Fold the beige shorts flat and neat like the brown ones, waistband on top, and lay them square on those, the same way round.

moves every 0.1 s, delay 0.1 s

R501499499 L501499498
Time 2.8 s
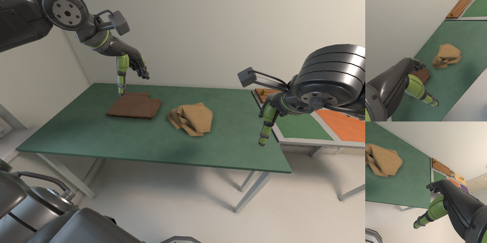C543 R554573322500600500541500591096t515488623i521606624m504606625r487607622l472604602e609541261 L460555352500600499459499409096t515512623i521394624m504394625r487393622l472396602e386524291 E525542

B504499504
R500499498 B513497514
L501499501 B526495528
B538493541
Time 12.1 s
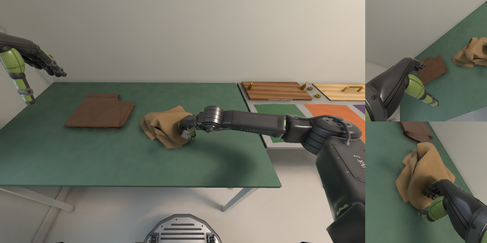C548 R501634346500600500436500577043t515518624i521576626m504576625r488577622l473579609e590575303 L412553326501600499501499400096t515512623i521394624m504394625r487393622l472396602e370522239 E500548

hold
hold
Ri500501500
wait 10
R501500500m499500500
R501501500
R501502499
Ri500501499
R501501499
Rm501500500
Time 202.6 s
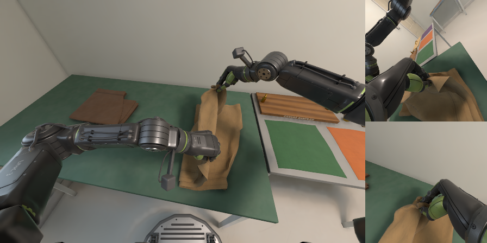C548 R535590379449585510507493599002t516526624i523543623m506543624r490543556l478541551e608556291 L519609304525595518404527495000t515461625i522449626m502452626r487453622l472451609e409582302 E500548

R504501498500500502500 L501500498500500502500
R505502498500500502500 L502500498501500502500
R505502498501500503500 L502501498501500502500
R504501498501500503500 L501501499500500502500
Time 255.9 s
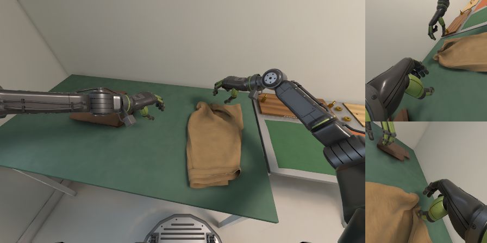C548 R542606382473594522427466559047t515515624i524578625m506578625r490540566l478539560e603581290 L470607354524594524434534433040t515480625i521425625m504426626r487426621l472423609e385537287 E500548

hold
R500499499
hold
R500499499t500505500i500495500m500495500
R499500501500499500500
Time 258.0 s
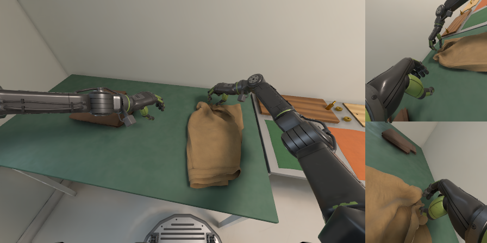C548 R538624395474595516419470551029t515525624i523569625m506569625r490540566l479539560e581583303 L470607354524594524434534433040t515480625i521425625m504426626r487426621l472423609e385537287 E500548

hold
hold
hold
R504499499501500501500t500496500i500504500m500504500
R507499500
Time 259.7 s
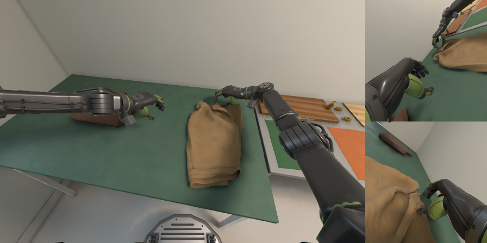C548 R547628397464590523423457548037t515521624i523573625m506573625r490540566l479539560e579584304 L470607354524594524434534433040t515480625i521425625m504426626r487426621l472423609e385537287 E500548

R500507498
R500504498
R500502498
hold
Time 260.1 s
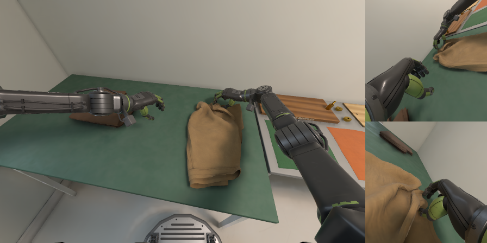C548 R547632397464590523423457548037t515521624i523573625m506573625r490540566l479539560e577584305 L470607354524594524434534433040t515480625i521425625m504426626r487426621l472423609e385537287 E500548

R500499498
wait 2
Rt500506500i500495500m500495500
hold
Rt500505500i500495500m500495500
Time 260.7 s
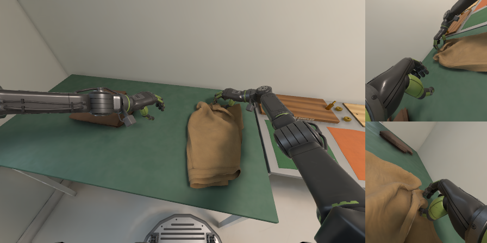C548 R547632397464590523423457548034t515522624i523572625m506572625r490540566l479539560e576584305 L470607354524594524434534433040t515480625i521425625m504426626r487426621l472423609e385537287 E500548

Rt500504500i500495500m500495500
Rt500504500i500495500m500495500
Rt500504500i500495500m500495500
Rt500504500i500495500m500495500
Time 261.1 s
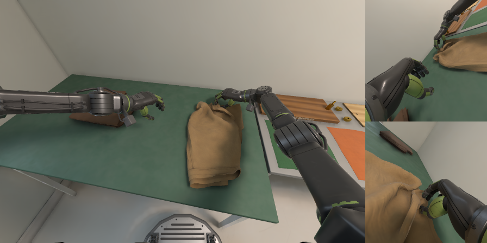C548 R547632397464590523423457548021t515529624i523565625m506564625r490540566l479539560e576584305 L470607354524594524434534433040t515480625i521425625m504426626r487426621l472423609e385537287 E500548

Rt500504500i500495500m500495500
Rt500504500i500495500m500495500
Rt500504500i500495500m500495500
Rt500504500i500495500m500495500
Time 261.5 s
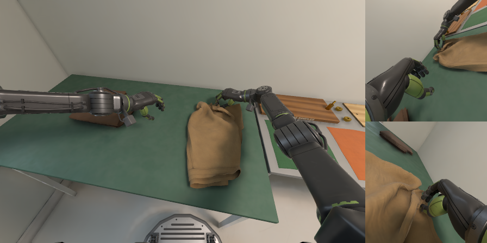C548 R547632397464590523423457548010t515533624i523559626m506558625r490540566l479539560e576584305 L470607354524594524434534433040t515480625i521425625m504426626r487426621l472423609e385537287 E500548

Rt500505500i500494500m500495500
Rt500505500i500494500m500495500
Rt500505500i500494499m500495500
Rt500505500i500494499m500495500
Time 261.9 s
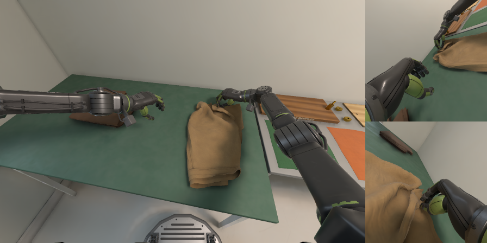C548 R547632397464590523423457548000t515538625i524553626m506552626r490540566l479539560e576584305 L470607354524594524434534433040t515480625i521425625m504426626r487426621l472423609e385537287 E500548

Rt500507499
Rt500508499m500497499
Rt501506499
Rt502516494i497492497m499493496r500500498l500500498
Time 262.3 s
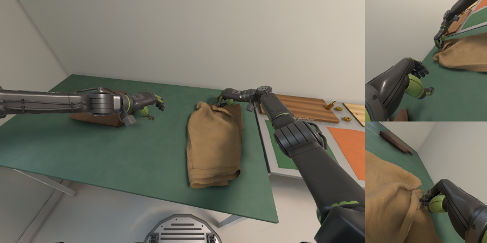C548 R547632397464590523423457548000t514540626i525549625m506548626r490540566l479539560e576584305 L470607354524594524434534433040t515480625i521425625m504426626r487426621l472423609e385537287 E500548

Rt504527488i495487494m498487493r500500497
Rt505534482i493483492m498484490r500500497l501500497
Rt504532483i493484492r500500497
Ri493486493r500500497l501501497
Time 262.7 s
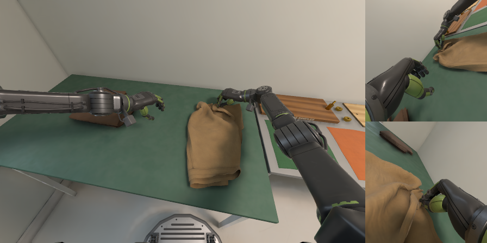C548 R547632397464590523423457548000t516545624i525547625m507547626r490540564l479539558e576584305 L470607354524594524434534433040t515480625i521425625m504426626r487426621l472423609e385537287 E500548

Rt503527486r500500497
Rr500500497l500500498
Rr500501497l500500498
Rl500500498
Rr500501498l500501498
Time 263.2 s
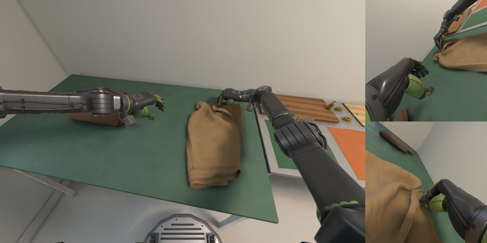C548 R547632397464590523423457548000t515547623i524545624m506547625r490541558l479540553e576584305 L470607354524594524434534433040t515480625i521425625m504426626r487426621l472423609e385537287 E500548

Rr500501498
Rl500501499
Rr500501499l500501499
Rr499501499
Rr499501499
hold
hold
Rr500501500
hold
R499498498
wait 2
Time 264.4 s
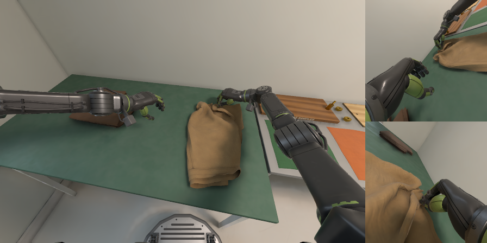C548 R547632397464590523423457548000t515547623i524545624m506547625r490543556l478542551e577584305 L470607354524594524434534433040t515480625i521425625m504426626r487426621l472423609e385537287 E500548

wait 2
R501496498
R501494498
R502492497
R503491497
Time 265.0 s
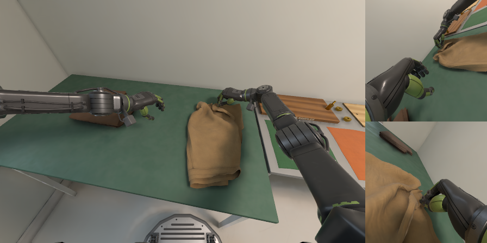C548 R548631397464590523423457548000t515547623i524545624m506547625r490543556l478542551e578584304 L470607354524594524434534433040t515480625i521425625m504426626r487426621l472423609e385537287 E500548

R505491497
R506492497
R507493497500502500500
R508493497t500496501i499505501m500504500r500499502l501499502
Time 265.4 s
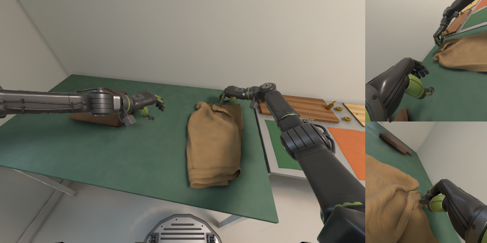C548 R550628396464590523423457548000t515547623i524545624m506547625r490543556l478542551e581584303 L470607354524594524434534433040t515480625i521425625m504426626r487426621l472423609e385537287 E500548

R509495496500502500500r500498505l501498504
R509495497500503500500t500499500i499502501m500502500r500498506l501498505
R511496497t501506497i499497499m499497498r500500499l500501500e509497496
R510497497500502500500t501500499i500499500m499499500l500501498
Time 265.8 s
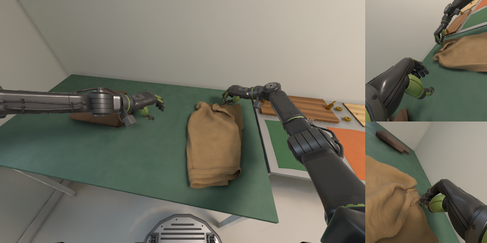C548 R554626396465591524425458551000t515546623i524550626m506551625r490541561l479539556e585586300 L470607354524594524434534433040t515480625i521425625m504426626r487426621l472423609e385537287 E500548

R508498497r500501499l500501499
R505498497500501500500r500500501
R503498498t500500499l501500501
Ri501500500
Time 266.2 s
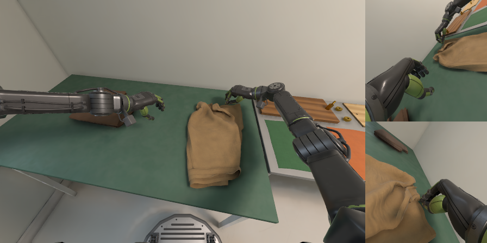C548 R557625395466591525426458553000t515545623i524550626m505550625r490542559l478541554e588585299 L470607354524594524434534433040t515480625i521425625m504426626r487426621l472423609e385538287 E500548

Rr500500501
hold
R499499499i500501500m499501500
R497498499499500499500t500494501i501505501m500506501r500499501l500500501
R494498500498500498500t500482502i501516502m499517502r500498503l500500502
